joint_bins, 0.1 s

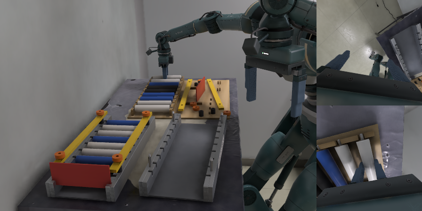R joints 78 75 -105 36 -71 72 -22, 346 -731 37, -1 -1 -100, -34 -94 1, 28. L joints 134 83 -107 102 -79 115 -139, 355 458 309, -1 0 -100, 35 -93 0, 110. Torso joints 331. Base. Camera 708 1145 590, -15 -93 -35, -98 19 -6

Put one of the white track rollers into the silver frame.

139 134 129 138 117 135 134 52 128 128 128 128 128 128 128 255 128 128 128 128
